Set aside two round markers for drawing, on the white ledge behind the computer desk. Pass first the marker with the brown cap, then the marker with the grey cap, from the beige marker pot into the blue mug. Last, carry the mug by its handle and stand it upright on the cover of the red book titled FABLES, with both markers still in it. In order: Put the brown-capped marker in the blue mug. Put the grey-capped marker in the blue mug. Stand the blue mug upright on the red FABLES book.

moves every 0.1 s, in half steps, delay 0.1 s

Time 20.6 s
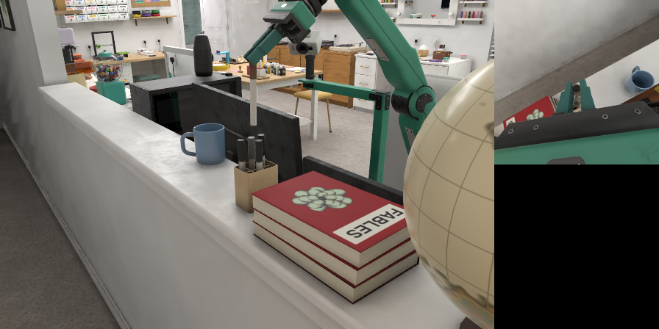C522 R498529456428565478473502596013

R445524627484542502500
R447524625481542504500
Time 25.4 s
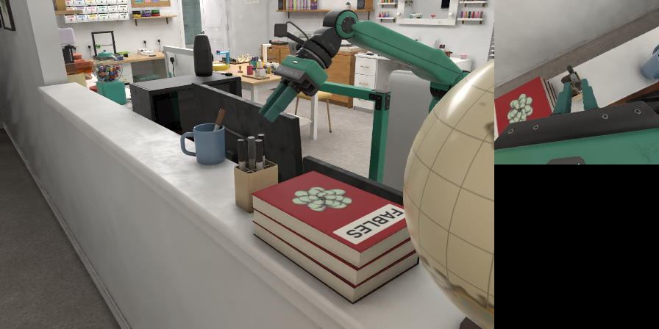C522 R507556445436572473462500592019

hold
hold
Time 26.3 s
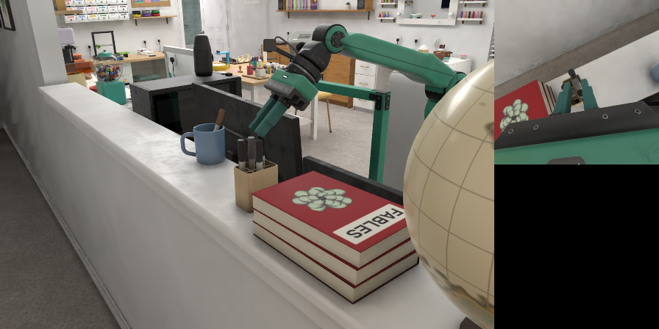C522 R501562442436572473461500592019

R485518494
R493508497
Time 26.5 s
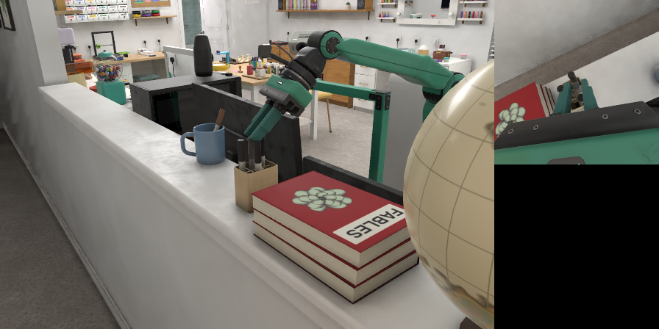C522 R499565441436572473461500592019

hold
R500500500499500502481
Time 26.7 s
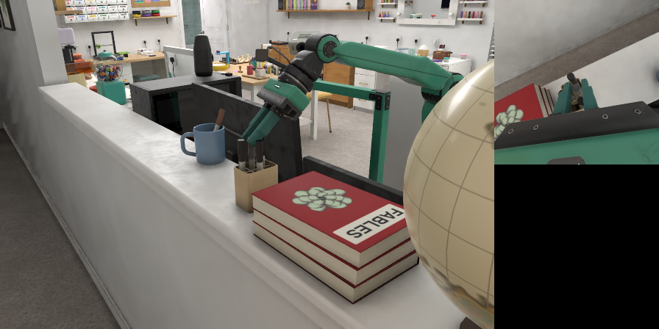C522 R499565441436572473461500592019

hold
hold
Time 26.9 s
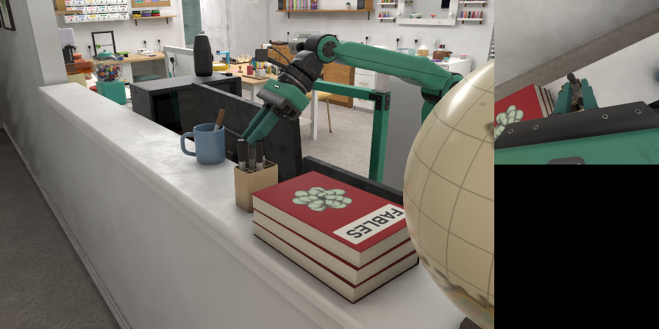C522 R499565441436572473461500592013

hold
hold
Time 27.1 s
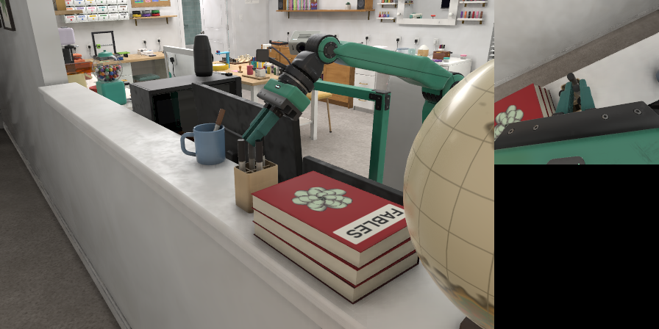C522 R499565441435571473461500592013

hold
R500480500
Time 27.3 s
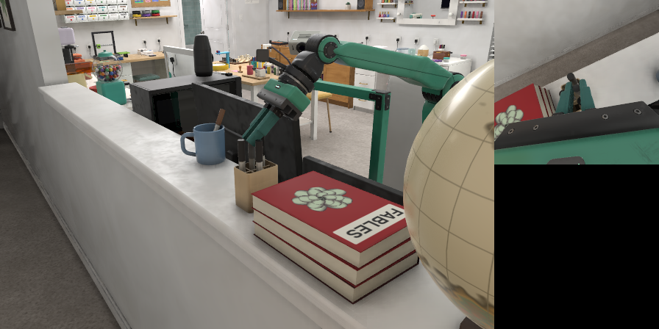C522 R499565441435571473461500592013

R500458500
R500426500
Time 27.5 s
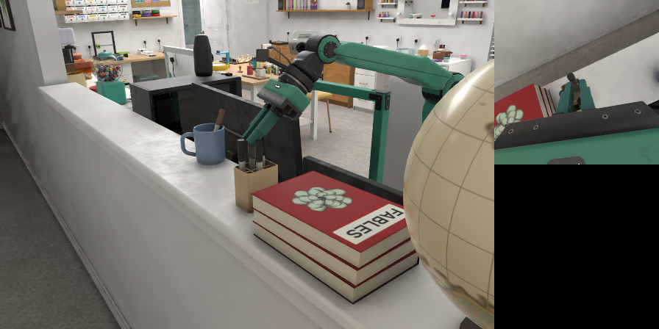C522 R499563441435571473461500592013

R498406499
R497406501
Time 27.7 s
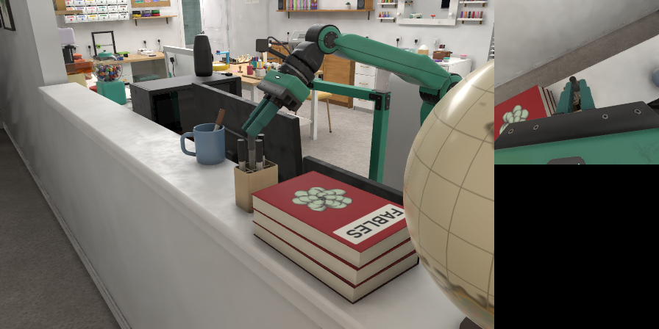C522 R499557441436571473461500592013

R497418503
R496430505
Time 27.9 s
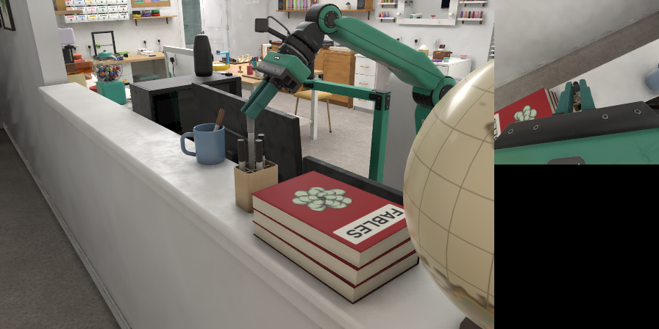C522 R499548441436572473461500592013

R493438512500502500500
R479448543499510502500
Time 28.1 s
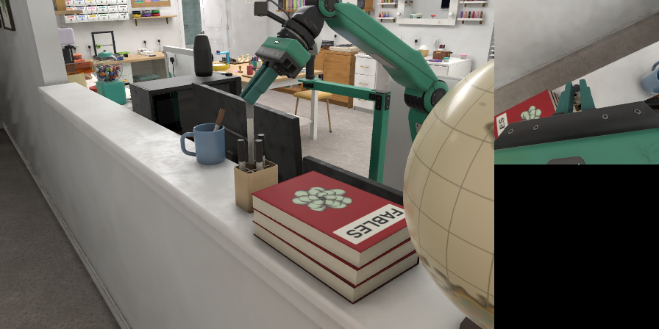C522 R498542442435572473462500592013

R463462580499520504500
R454482609496528505500
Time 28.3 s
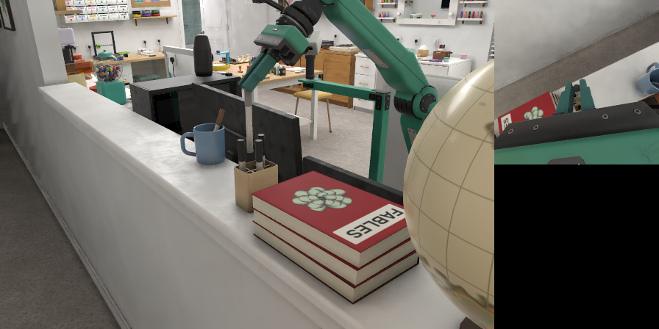C522 R497537446434571475465500594013

R451498622492534505500
R454506626487538506500
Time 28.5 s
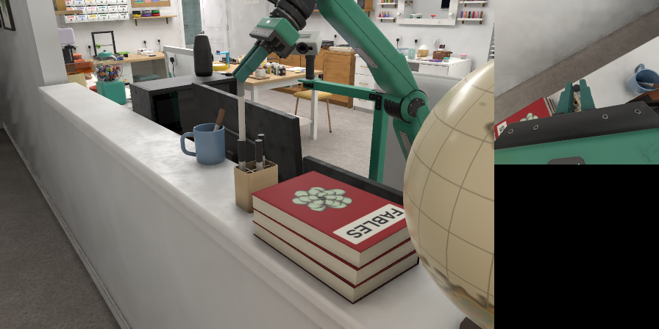C522 R492536455431570480473501596013

R459508623484540507500
R461508622483540506500
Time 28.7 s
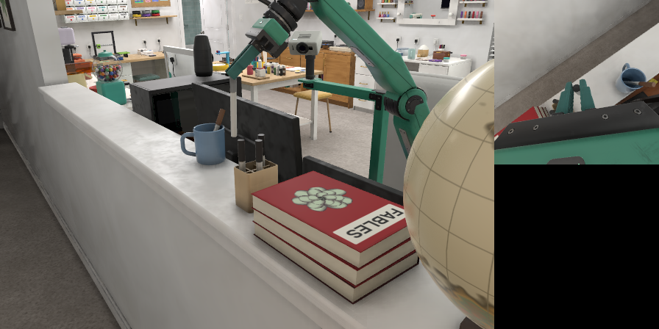C522 R488537466428568486485505599013

R463506623482542508500
R461506624482542508500
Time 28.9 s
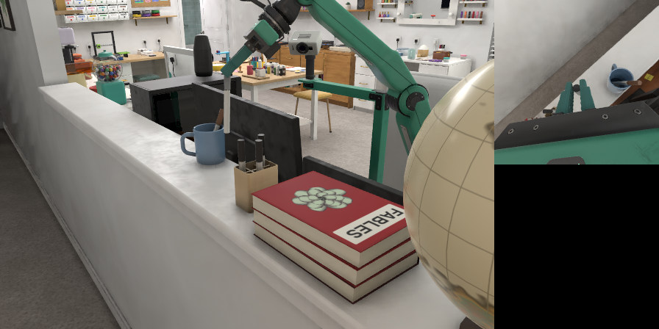C522 R485537477425566491497510599013

R462506625481540510500
R462506625481540510500
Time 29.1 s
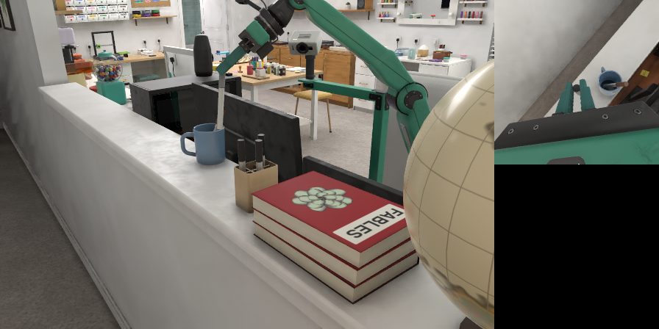C522 R481538487423564497510516598013

R464506621483538511500
R472504601486530508500
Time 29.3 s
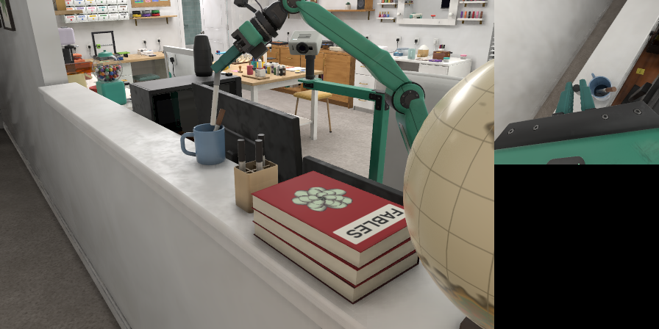C522 R478538498421561503521522595013

R479504576489522506500
R489502545494512504500
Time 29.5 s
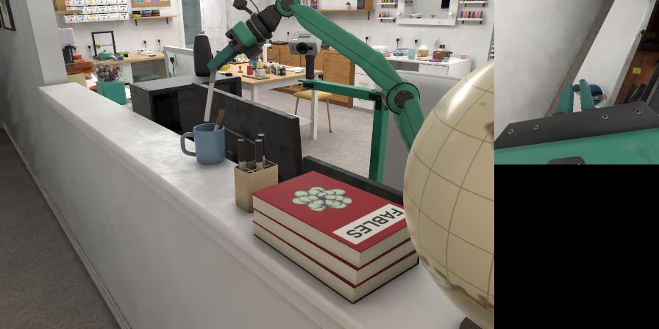C522 R475539507420560508529527592013

hold
hold
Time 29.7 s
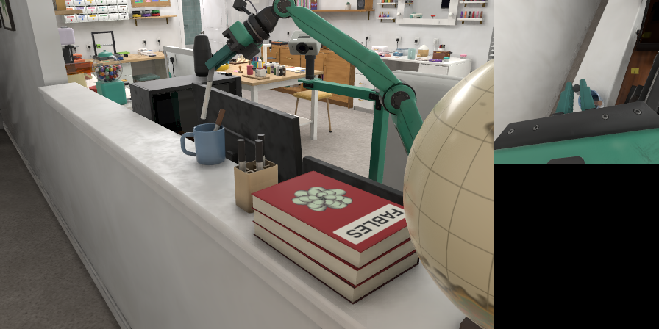C522 R474539510420559510532529590013

R500500500500500500500
hold
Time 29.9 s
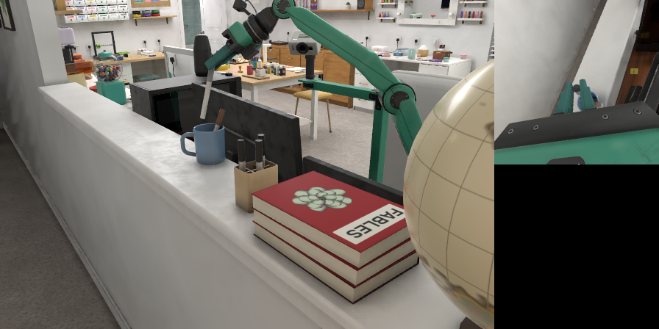C522 R474539511420559510532529590013

R498502499
R498516499
R497536497
